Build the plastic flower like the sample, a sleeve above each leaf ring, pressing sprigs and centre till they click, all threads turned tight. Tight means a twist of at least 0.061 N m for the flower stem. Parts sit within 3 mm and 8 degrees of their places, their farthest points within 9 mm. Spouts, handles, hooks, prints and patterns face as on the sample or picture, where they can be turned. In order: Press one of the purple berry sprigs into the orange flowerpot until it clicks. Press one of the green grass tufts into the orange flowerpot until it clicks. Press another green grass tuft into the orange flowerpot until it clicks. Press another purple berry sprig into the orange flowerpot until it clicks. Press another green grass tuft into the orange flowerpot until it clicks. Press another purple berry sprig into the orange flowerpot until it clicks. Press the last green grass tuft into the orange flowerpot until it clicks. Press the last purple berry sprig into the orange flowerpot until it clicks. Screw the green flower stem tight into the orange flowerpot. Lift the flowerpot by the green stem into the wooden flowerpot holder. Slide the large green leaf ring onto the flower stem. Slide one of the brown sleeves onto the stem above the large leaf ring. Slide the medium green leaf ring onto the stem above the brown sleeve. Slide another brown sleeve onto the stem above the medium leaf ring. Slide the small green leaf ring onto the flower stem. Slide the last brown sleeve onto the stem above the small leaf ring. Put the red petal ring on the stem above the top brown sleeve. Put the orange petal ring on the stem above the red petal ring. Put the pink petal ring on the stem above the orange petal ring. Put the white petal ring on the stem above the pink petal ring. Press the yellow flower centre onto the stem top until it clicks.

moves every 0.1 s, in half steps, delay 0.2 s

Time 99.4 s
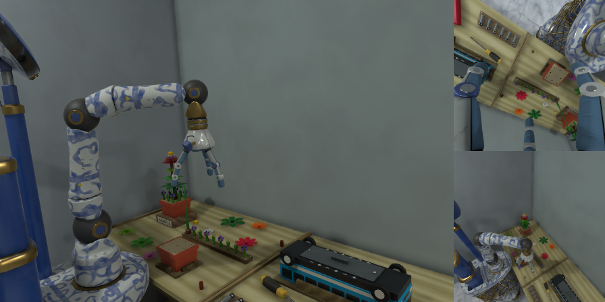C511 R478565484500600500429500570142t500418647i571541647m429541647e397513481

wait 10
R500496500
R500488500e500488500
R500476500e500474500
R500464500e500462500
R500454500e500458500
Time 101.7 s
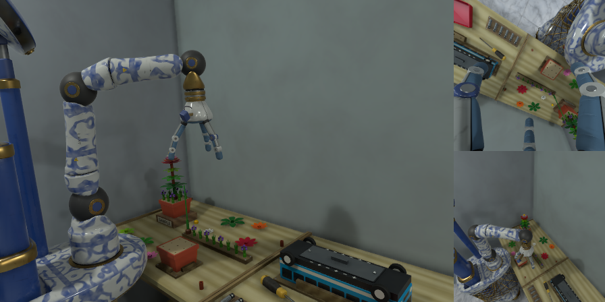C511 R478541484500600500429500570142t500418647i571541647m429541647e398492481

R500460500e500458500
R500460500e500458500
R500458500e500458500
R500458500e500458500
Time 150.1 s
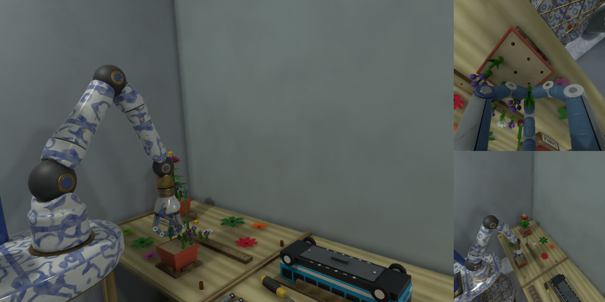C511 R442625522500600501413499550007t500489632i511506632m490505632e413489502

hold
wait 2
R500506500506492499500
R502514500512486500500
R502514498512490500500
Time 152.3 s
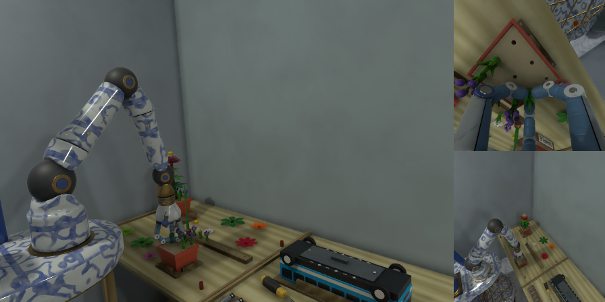C511 R442631522500600507410497544008t500489630i511506630m490506631e422492499

R498506500t500499500i500500501m500500501
R498502500t500498500i501500500m499500500
R498500500t500498500i502501500m498501500
R500498500t500497500i502502500m498502501
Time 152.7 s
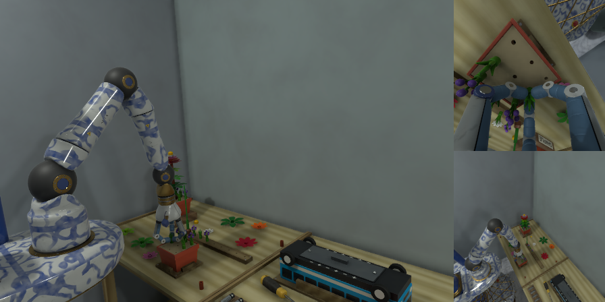C511 R442631522500600507410497544009t500488631i511506631m490505631e422492499

Rt500494501i505503501m494504501
Rt500494501i504503501
hold
R500498500t500498501i502502501m497502501
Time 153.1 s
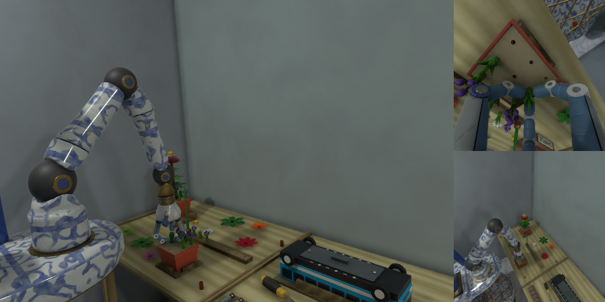C511 R442630522500600507410497544021t500481632i516509632m485509632e422492499

R500490500t500496501i504503501m496502501
R500478500
R498464500
R500454502
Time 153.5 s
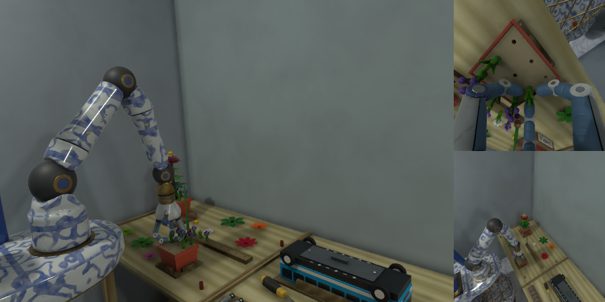C511 R442628522500600507410497544028t500478633i519511633m481511633e420490498

R510450512
R523456524498502500500e468488502
R540472541e482506522
R554490557496504501500e501526538
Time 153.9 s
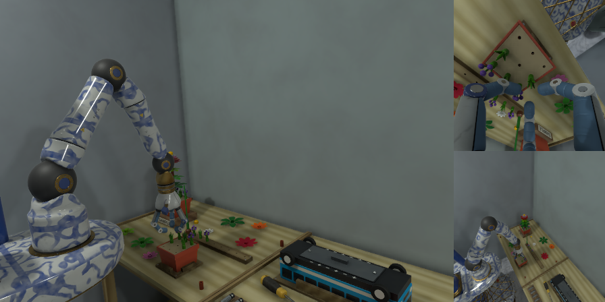C511 R444618524500600507410497544030t500477633i520512633m480511633e413485496

R566508567494504499500
R571520572496504499500
R571532574496504499500
R566542569496504499500
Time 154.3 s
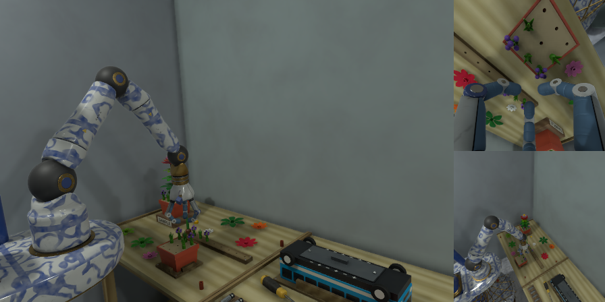C511 R457619538500600503412499547030t500477633i520512633m480511633e416494506

R556552561
R546556548500502500500
R530550529500502500500
R515540515e510540519
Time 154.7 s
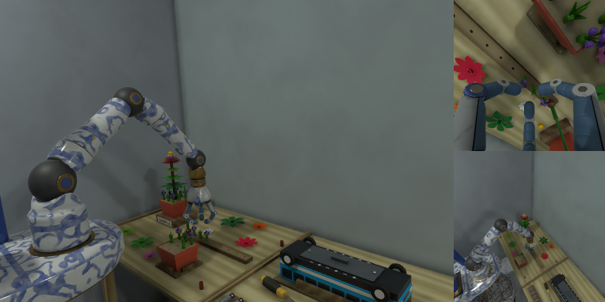C511 R469629551499600499413500549030t500477633i520512633m480511633e423510515

R503524506
R500512502
hold
hold
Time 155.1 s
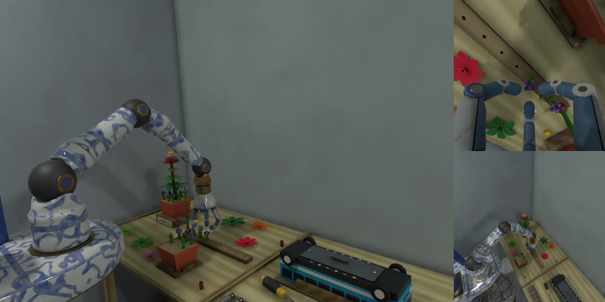C511 R471635553500600499413500549030t500477633i520512633m480511633e425516518

hold
R498510498502502500500
R498522498
R500532498
R500536500t500504500i498498500m503499500
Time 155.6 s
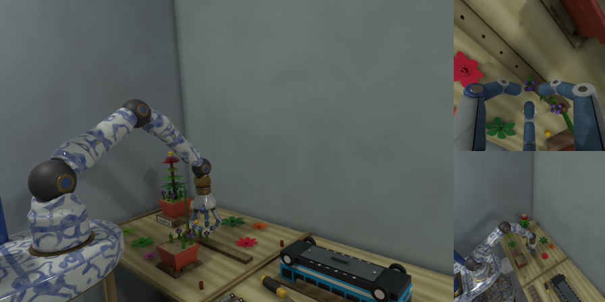C511 R471637553500600500413500550030t500477633i520512633m480511633e425517518

R500534498t500506500i496497500m505497500
R500530498i496497500
R500522500t500504500i495497500m505497500
R500512500t500503500i495498500m505497500
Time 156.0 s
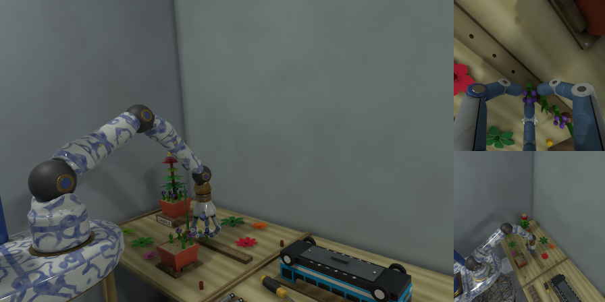C511 R471644553500600500413500550023t500481633i518510633m483510633e428522519

R500504500t500503500i495498500m505497500
Rt500504500i495497500m505497500
Rt500504500i495497500m505497500
Rt500504500i498498500m505497500
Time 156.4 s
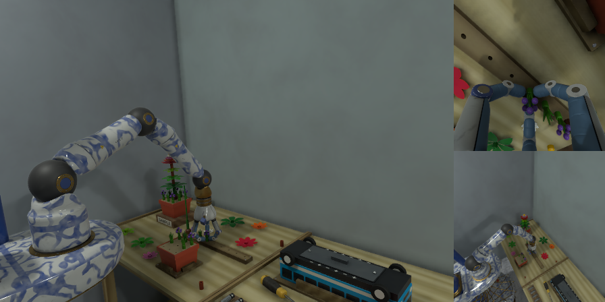C511 R471646553500600501413500550012t500485633i512508633m489506633e428523520

Rt500500499i498499498m502499498
Rt500502498i495497496m505498496
Rt500503496i493496494m506497494
Rt500503497i495497496m505498496
